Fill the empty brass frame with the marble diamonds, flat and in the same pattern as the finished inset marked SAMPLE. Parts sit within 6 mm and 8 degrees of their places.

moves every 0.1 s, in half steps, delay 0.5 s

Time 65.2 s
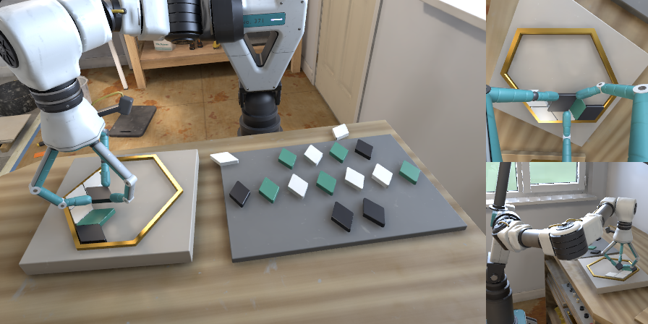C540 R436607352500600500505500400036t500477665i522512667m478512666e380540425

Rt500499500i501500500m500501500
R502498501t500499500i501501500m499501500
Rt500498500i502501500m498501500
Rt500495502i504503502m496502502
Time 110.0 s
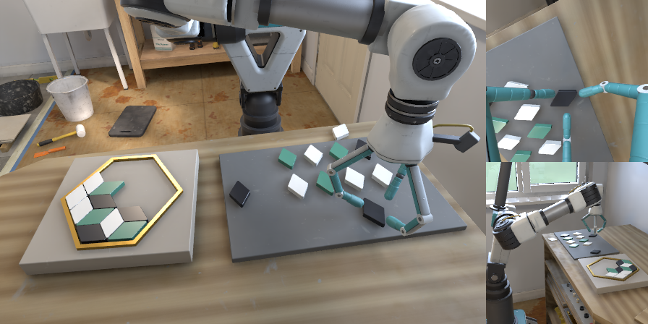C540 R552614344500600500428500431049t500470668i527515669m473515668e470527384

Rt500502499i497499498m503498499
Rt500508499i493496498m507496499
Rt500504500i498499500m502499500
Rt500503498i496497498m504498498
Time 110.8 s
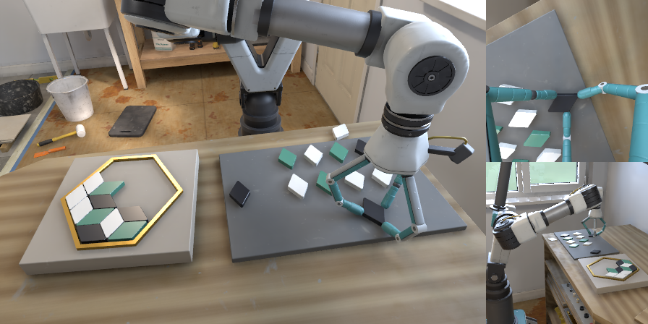C540 R552617344500600500428500431041t500474668i524514668m477514668e470529383

Ri493496497
Rt500504499i492495497m508496497
Rt500505498i491495496m509495496
hold
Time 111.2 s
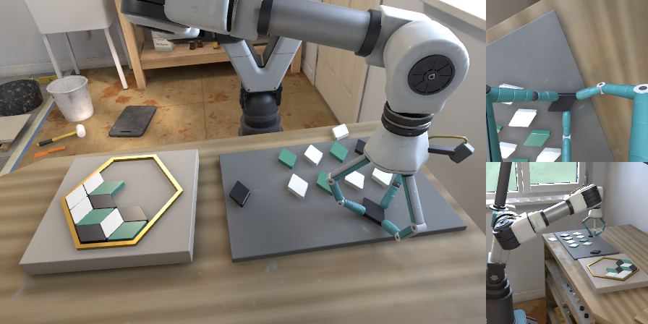C540 R552616344500600500428500431036t500477665i522512666m478512666e470529383

Rt500506497i490494495m510494495
R502496504
R502486504
R495478504500498500500
R485474504500494500500
R463478508500490500500
R438482516500484500500e436484504
R412486522500480500500e409482508
R391488527500478500500e387486512
R377492530500476500500e377492517
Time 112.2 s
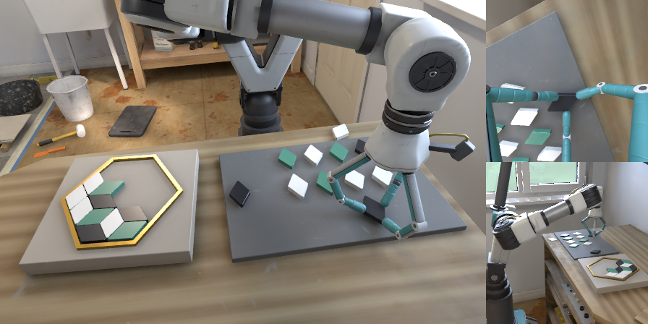C540 R551614345500600500428500431036t500477665i522512666m478512666e468528384

R369494531502474501500e373498522
R369494531502474501500e374504527
R369494531502474501500e377508534
R370490529502474501500e377508544
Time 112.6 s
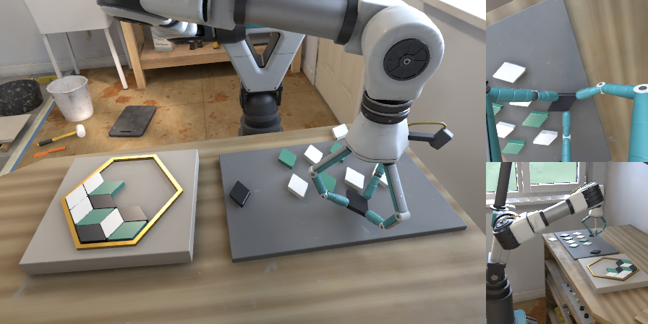C540 R538612347500600500436500423036t500477665i522512666m478512666e454524385

R371488532501474503500e384510548
R371488532501474503500e383514557
R371488532501474503500e386518562
R369484531502474501500e387526568
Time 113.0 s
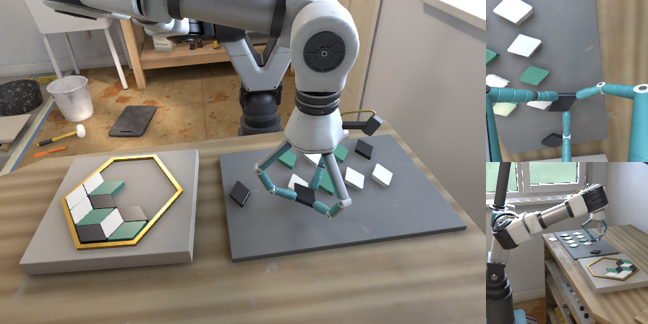C540 R515611352501600500449500414036t500477665i522512666m478512666e432524390

R371482532502474501500e394528573
R371486532502474501500e398534578
R372490531501474503500e404536582
R370490529501474503500e409542586
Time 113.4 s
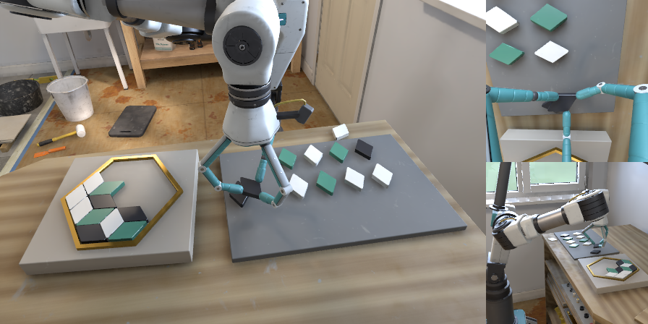C540 R495610356500600499461500408036t500477665i522512666m478512666e411526399

R370490529501474503500e418544587
R375492530502474501500
R379494531502474501500
R397496526502476501500
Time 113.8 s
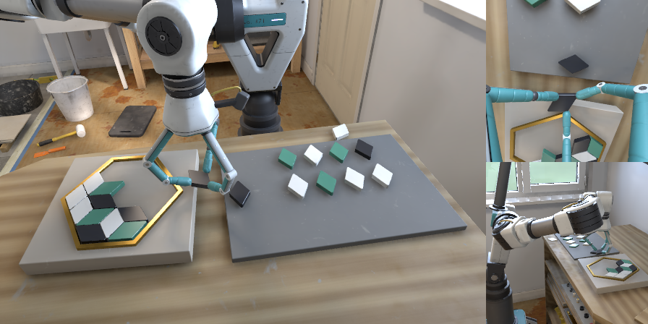C540 R469607362501600500478500402036t500477665i522512666m478512666e392531413

R418494521501478503500
R448494515501484503500
R474496509
hold
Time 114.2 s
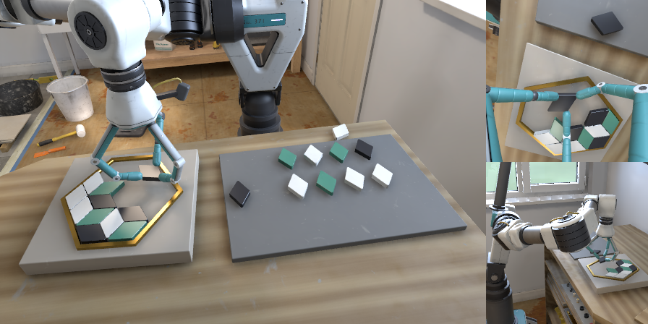C540 R450606366501600500491500400036t500477665i522512666m478512666e379539428

hold
hold
R503504499
R503512499498498499500
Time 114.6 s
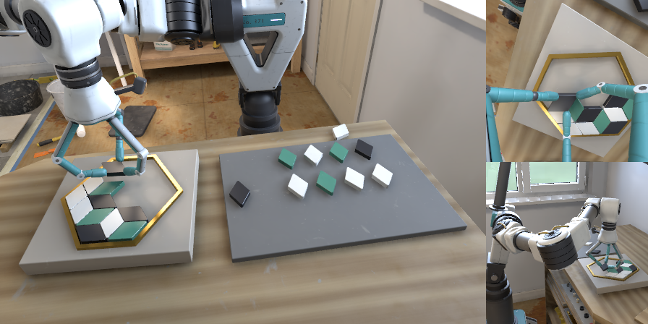C540 R436606369500600500504500400036t500477665i522512666m478512666e373544436

R503516499
R502514501
R500512500
R500510500t500505498i492496497m508496497
Rt500502499i497499499m503499499
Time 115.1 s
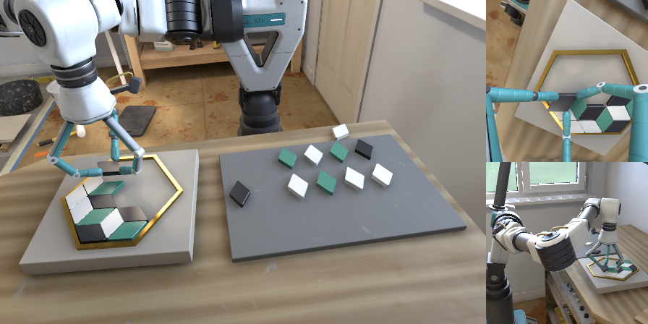C540 R435607369500600500504500400036t500477665i522512666m478512666e373544436

R502500501t500499500i501500500m499500500
Rt500498500i501501500m499501500
Rt500497500i502501500m498501500
Rt500495502i504502501m496503501
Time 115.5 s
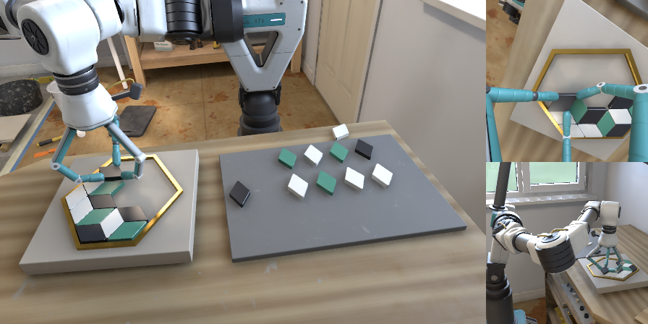C540 R435610369500600500505500400036t500477665i522512666m478512666e373545436

Rt500496503i503502502m496502502
Rt500497503m497502502
Ri501501501
hold
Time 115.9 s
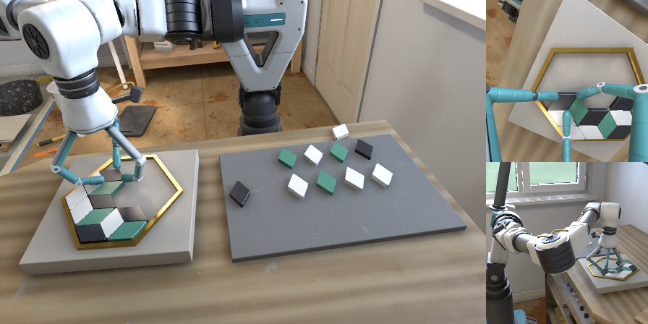C540 R435610368501600500505500400038t500476665i523513666m478512666e373546436

Rt500499500
Rm498502501
Rm498502502
hold
hold
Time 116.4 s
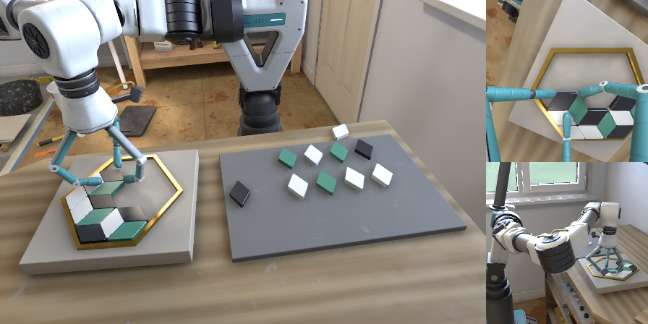C540 R435610368500600500505500400048t500469668i526515668m474515668e373546436

R502488501
R504478501500502500500
R523470499500508500500e511478488
R549468500500516500500m501499499
R583474496500526500500
R611480494500534500500
R628488491500538500500e560446424
R633494490500538500500
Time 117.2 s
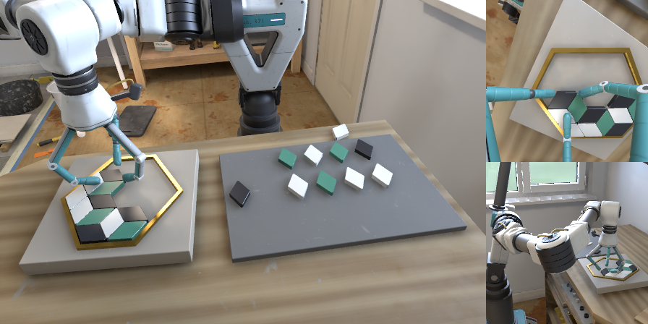C540 R437607368501600500502500400049t500469668i526515668m472516669e374544435

R635498491500538500500
R634502493500538500500
R634504493498538499500e586462425
R632506492498538499500e592462430
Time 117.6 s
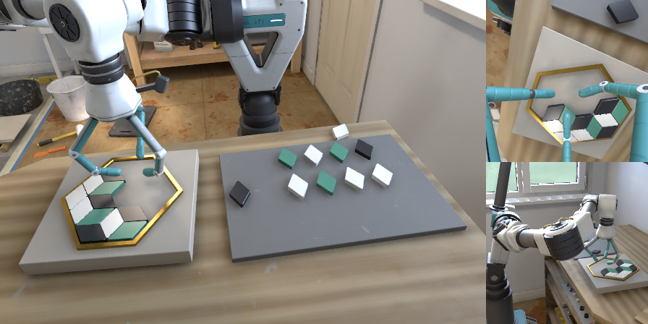C540 R455604367500600500483500401048t500469668i526515668m473515669e381536425

R634506493499538497500e597466433
R634510493499540497500e602472437
R632512492499540497500
R631516491500538500500
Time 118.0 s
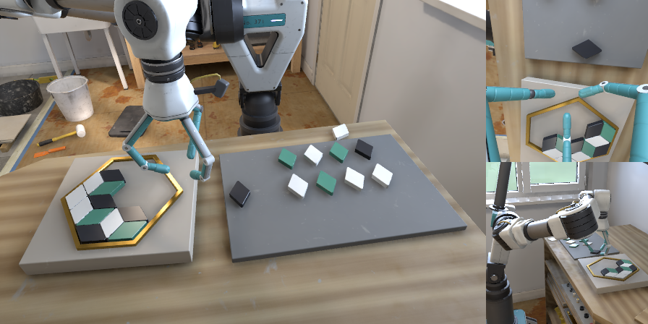C540 R478605365499600500461499408048t500469668i526515668m473515669e396527411

R625516492500538500500
R617520493498536499500e604492458
R593522496498534499500
R564522498498528499500
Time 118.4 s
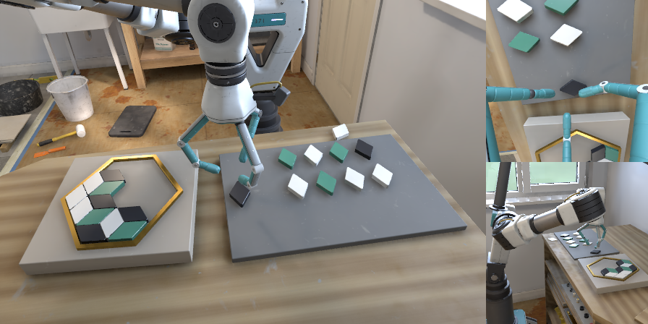C540 R500607363499600500441500419048t500469668i526515668m473515669e415521400

R534516499498518499500
hold
hold
hold
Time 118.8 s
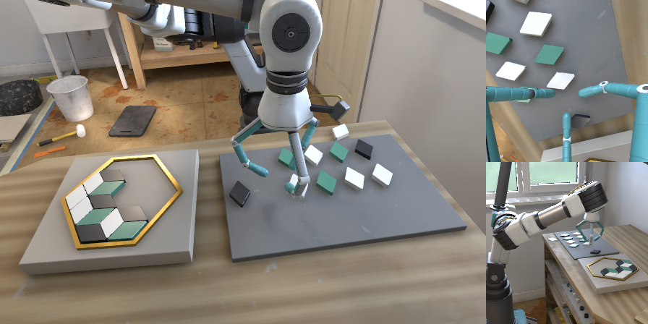C540 R519611362499600500425499434048t500469668i526515668m473515669e434518392

hold
hold
R503508502
R503518502501500498500
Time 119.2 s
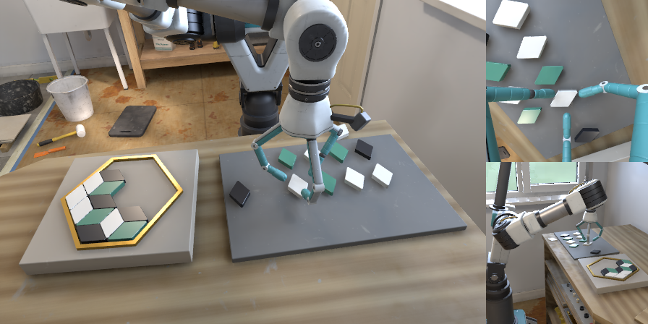C540 R522612362499600500421499438048t500469668i526515668m473515669e437519391

R503524502
R502520501
hold
R501504503
hold
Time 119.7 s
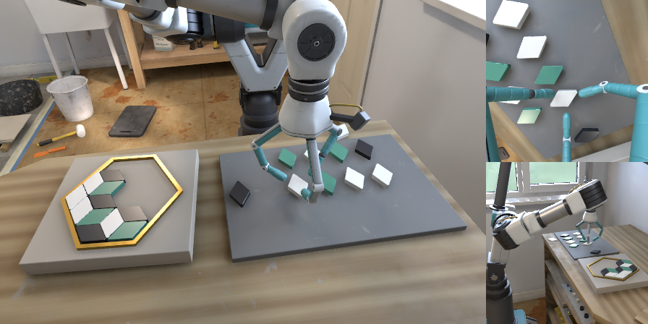C540 R522613362499600500422499438048t500469668i526515668m473515669e437519390

Rt500503499i498499499m502499499
Rt500508499i493496499m507496499
Rt500504500i498499500m502499500
Rt500503499i496498498m504498498
